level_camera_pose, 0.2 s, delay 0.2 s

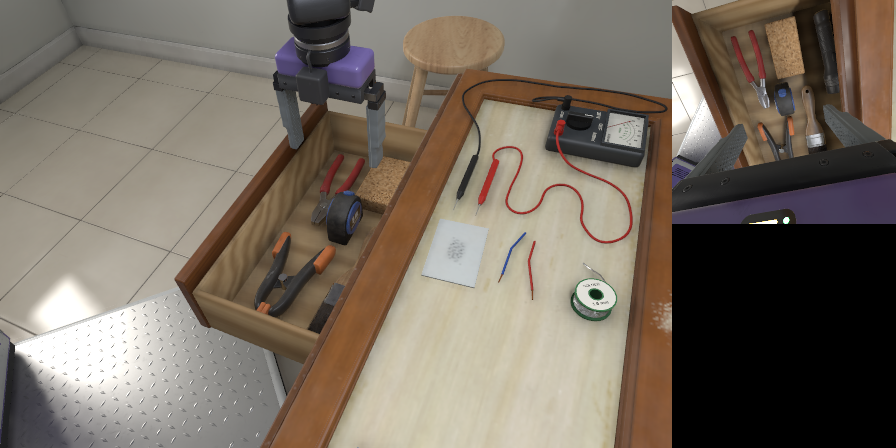R -48 449 543, -1 100 0, 91 1 -42, 110. Camera 1231, -8 74 66, 99 10 0
R488612386499600500591501458110

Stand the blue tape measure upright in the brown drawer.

done
